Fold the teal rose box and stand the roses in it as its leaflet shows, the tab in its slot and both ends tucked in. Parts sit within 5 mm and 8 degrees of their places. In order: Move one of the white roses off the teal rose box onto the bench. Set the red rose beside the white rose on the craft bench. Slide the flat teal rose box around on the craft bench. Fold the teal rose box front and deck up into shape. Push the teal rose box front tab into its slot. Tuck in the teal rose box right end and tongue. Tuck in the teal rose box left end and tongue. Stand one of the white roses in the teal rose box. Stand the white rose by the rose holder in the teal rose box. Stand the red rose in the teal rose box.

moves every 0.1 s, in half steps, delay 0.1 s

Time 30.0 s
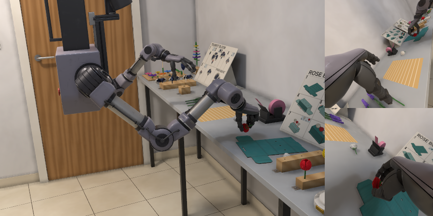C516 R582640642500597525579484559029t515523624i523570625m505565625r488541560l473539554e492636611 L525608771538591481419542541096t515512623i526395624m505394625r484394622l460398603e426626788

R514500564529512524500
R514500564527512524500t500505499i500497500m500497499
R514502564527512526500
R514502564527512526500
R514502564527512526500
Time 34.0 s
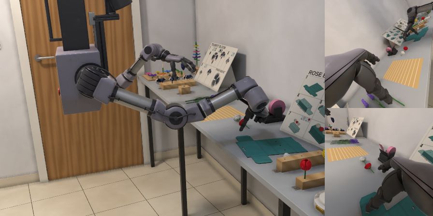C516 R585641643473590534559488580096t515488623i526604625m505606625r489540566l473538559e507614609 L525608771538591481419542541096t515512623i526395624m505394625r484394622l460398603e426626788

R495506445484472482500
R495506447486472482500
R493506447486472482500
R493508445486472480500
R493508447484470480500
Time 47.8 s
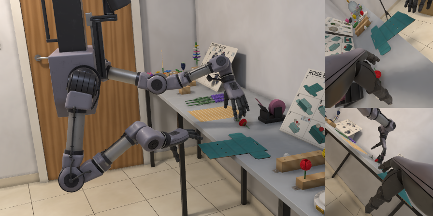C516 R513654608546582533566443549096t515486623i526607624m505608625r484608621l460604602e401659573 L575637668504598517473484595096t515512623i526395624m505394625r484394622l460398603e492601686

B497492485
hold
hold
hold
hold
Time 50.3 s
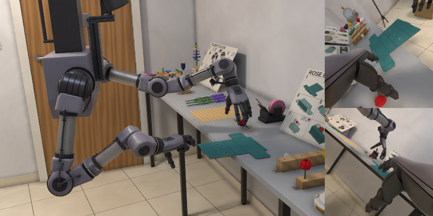C516 R511654605547582532567443547096t515487623i526605624m505607625r489540567l473537560e399659571 L575637663504598518475484596096t536510623i526389622m505375620r485410624l463412609e492602682

Lt515499496i501494497m500487492r501514500l503512502
Lt515499496i501494497m500489493r501514499l503512501
Lt515499496i501494497m500492495r501514498l503512501
Lt515499495i501494497m500495497r501514497l503512500
Lt514499494i501494497m500496498r501513496l502512499
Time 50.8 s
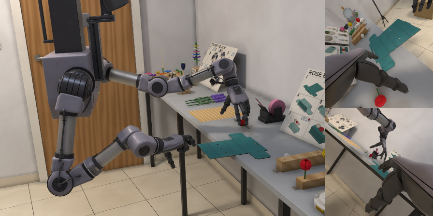C516 R511654605547582532567443547096t515487623i526605624m505607625r489540567l473537560e399659571 L575637663504598518475484596096t563508616i527381618m505357610r488435622l468434611e492602682

Lt514498493i501495497m500496498r501513495l502512498
Lt513498493i501495497m500496498r501513495l502512498
Lt513497492i501495496m500496497r501512494l502511497
Lt513497492i501495497m500496497r501512493l502511496
Lt512497491i501495496m500496496r501511493l502511495
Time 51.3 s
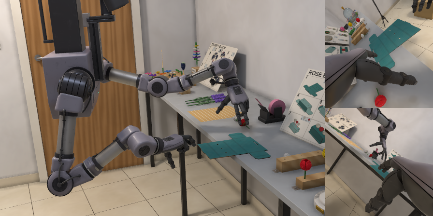C516 R511654605547582532567443547096t515487623i526605624m505607625r489540567l473537560e399659571 L575637663504598518475484596096t584504604i528376615m505350605r489455612l472452606e492602682

L502498500t512497491m500496497r501510492l502511495
Lt511496490i501495496m500497497r501510492l502510494
Lt511495490i501495496r501509491l502510494
Lt510495489r501509491l502509493
Lt510495489i501495496r501508490l502508493
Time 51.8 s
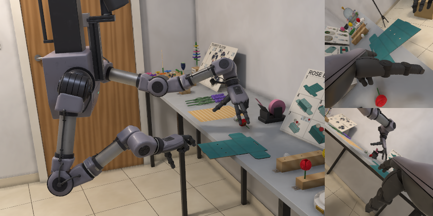C516 R511654605547582532567443547096t515487623i526605624m505607625r489540567l473537560e399659571 L575637663504598518475484596096t600498590i528373613m505347602r490469600l475467598e493601682

Lt509495488i501495496r500507490
Lt507496490i501495496r500506490l501503496
Li501495496r500504492l500502496
Lt502499497i501495496r500502493
Li501495496r500500495l500501497
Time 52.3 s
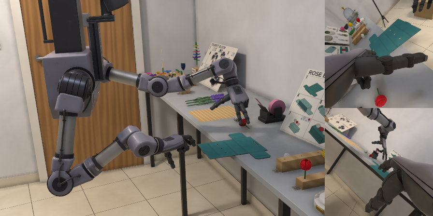C516 R511654605547582532567443547096t515487623i526605624m505607625r489540567l473537560e399659571 L575637663504598518475484596096t610493576i529367608m505347602r491477585l476473590e493601682

Li501495496r500500496l500501497
Li501495496r500499496l500501497
Li501496495r500499496l500501496
Li501496495r500499496
Li501496495r500499496l500501496
Lr500499496l500501496
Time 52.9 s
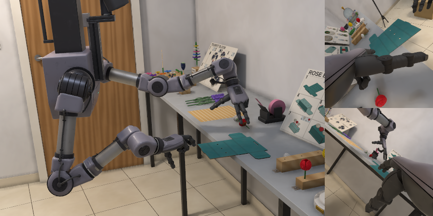C516 R511654605547582532567443547096t515487623i526605624m505607625r489540567l473537560e399659571 L575637663504598518475484596096t611493576i530362603m505347602r490475576l476475582e493601682

Lr500499496
Li501496495r500499496l500500497
Lr500498496l500500497
Li501496495r500498497l500500497
Li501496495r500498497l500500497
Lr500498497l500500497
Li501496495r500498497l500500497
Lr500498497l500499497
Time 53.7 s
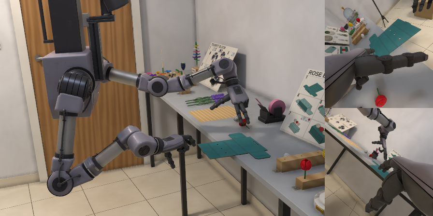C516 R511654605547582532567443547096t515487623i526605624m505607625r489540567l473537560e399659571 L575637663504598518475484596096t611493576i530359600m505347602r490471567l476475574e493601682

Li501496495r500498497l500499497
Li501496495r500498497l500499497
Li501496495r500498497l500499496
Li500496495r500497497
Li500498497r500497497l500499496
Li500500499r500497497l500499497
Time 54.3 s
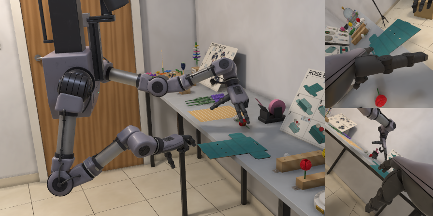C516 R511654605547582532567443547096t515487623i526605624m505607625r489540567l473537560e399659571 L575637663504598518475484596096t611493576i531354594m505347602r489467562l475473568e493601682

Li500501502r500497497l500499497
Li500502503r500497498l500499497
Lr500497498l500499497
Ll500499497
Li500499499l500498497
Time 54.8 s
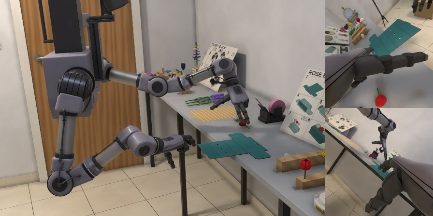C516 R511654605547582532567443547096t515487623i526605624m505607625r489540567l473537560e399659571 L575637663504598518475484596096t611493576i530356596m505347602r489462559l475470562e493601682

Li500498498l500498497
Ll500498497
Ll500498497
Li500499498l500498497
Ll500498498
Li500498497l499498498
Ll499498498
Ll499498498
Ll499498498
Ll500498498
hold
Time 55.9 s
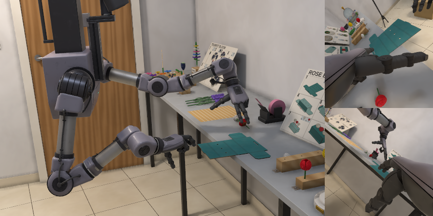C516 R511654605547582532567443547096t515487623i526605624m505607625r489540567l473537560e399659571 L575637663504598518475484596096t611493576i530355596m505347602r489462559l473464554e493601682

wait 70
Li500499499
hold
hold
hold
hold
Li500501501
hold
Li500501501
Li500502502
hold
hold
hold
hold
hold
hold
hold
hold
hold
hold
hold
hold
hold
hold
hold
hold
hold
hold
hold
hold
hold
R500504500 L500504500
R497528506 L501526496
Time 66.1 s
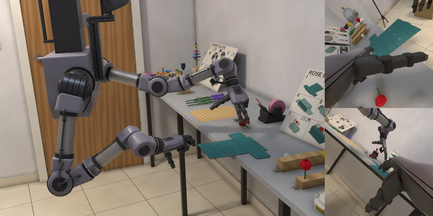C516 R511655605547582532567443547096t515487623i526605624m505607625r489540567l473537560e399659571 L575637663504598518475484596096t611493576i530357597m505347602r489462559l473464554e493601682

R494554511 L501550490
R492566515 L499562490
R498562514 L501562490
R523538511 L503550492
R551514513 L502536496
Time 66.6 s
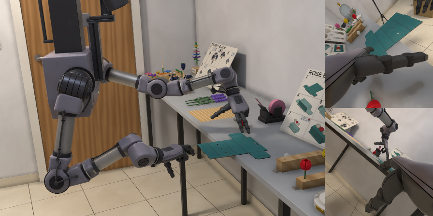C516 R512669608547582532567443547096t515487623i526605624m505607625r489540567l473537560e396661580 L575652661504598518475484596096t611492576i530357597m505347602r489462559l473464554e492603681

R565500514 L504528501
R561494514 L502528502
R535478507 L498522502m500501502
R510460499500498500500 Lm500504506
R499444496502496500500 Li500502502m500504506
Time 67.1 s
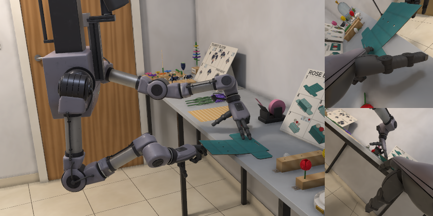C516 R524664610547582533567443547096t515487623i526605624m505606625r489540567l473537560e409663585 L577656661506599515475486596096t611492576i530356595m505343597r489462559l473464554e491605682

R502438496502496502500 Li500503504m500509510
R516424500502494502500 Li499504505
R526418501502492502500m500501500 L494510499506502503500i499505506m500507508
R536416503501494504500 Lm500510511
R544420506499496506500 Lm500511512
